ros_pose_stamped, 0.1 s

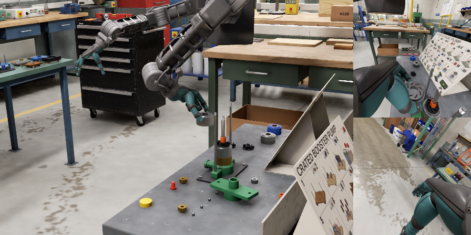R 612 -174 208, 0 0 -100, 100 0 0, 96, tips 15 -12 123, 21 106 124, 4 106 125, -13 107 122. L 143 516 193, -54 25 -80, 42 91 0, 34, tips 15 -14 124, 15 -80 125, 6 -45 64, -10 -43 57. Base. Camera 277 2028 663, -3 -95 -30, -100 4 -2
right_pose: {position: {x: 0.6121, y: -0.1740, z: 0.2077}, orientation: {x: -0.707, y: -0.707, z: 0.000, w: 0.000}}
right_gripper: {position: 0.0960}
right_thumb: {thumb_x: 0.0149, thumb_y: -0.0120, thumb_z: 0.1231}
right_index: {index_x: 0.0211, index_y: 0.1056, index_z: 0.1242}
right_middle: {middle_x: 0.0039, middle_y: 0.1063, middle_z: 0.1253}
right_ring: {ring_x: -0.0125, ring_y: 0.1067, ring_z: 0.1216}
left_pose: {position: {x: 0.1426, y: 0.5162, z: 0.1933}, orientation: {x: -0.206, y: -0.927, z: -0.069, w: 0.307}}
left_gripper: {position: 0.0337}
left_thumb: {thumb_x: 0.0149, thumb_y: -0.0137, thumb_z: 0.1244}
left_index: {index_x: 0.0149, index_y: -0.0799, index_z: 0.1254}
left_middle: {middle_x: 0.0063, middle_y: -0.0449, middle_z: 0.0639}
left_ring: {ring_x: -0.0101, ring_y: -0.0426, ring_z: 0.0569}
base: {forward: 0.0000, left: 0.0000, turn_left: 0.000}

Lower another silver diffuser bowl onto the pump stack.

right_pose: {position: {x: 0.6120, y: -0.1737, z: 0.2076}, orientation: {x: -0.707, y: -0.707, z: 0.000, w: 0.000}}
left_pose: {position: {x: 0.1231, y: 0.5301, z: 0.2284}, orientation: {x: -0.236, y: -0.918, z: -0.077, w: 0.308}}
left_gripper: {position: 0.0188}
left_thumb: {thumb_x: 0.0171, thumb_y: -0.0338, thumb_z: 0.1213}
left_index: {index_x: 0.0168, index_y: -0.0593, index_z: 0.1224}
left_middle: {middle_x: 0.0063, middle_y: -0.0447, middle_z: 0.0641}
left_ring: {ring_x: -0.0100, ring_y: -0.0425, ring_z: 0.0572}
base: {forward: -0.0001, left: -0.0002, turn_left: 0.000}
